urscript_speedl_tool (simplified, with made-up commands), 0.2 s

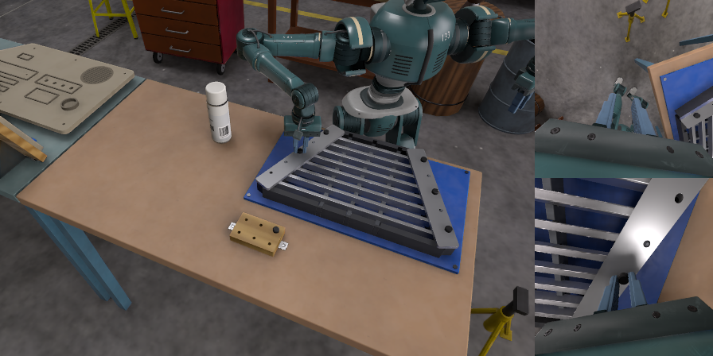R 105 855 872, 0 100 0, -100 0 2, 18. L 770 727 926, 0 100 0, -84 0 -54, 28. Base. Camera 936, 0 75 66, 100 0 0

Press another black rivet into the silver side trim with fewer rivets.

right: speedl(in_tool([0.000, 0.000, 0.000, 0.00, 0.00, 0.00]), a=5)
right: rq_move(179)
left: speedl(in_tool([0.000, 0.000, 0.000, 0.00, 0.00, 0.00]), a=5)
left: rq_move(190)
set_base([0.000, 0.000, 0.00])
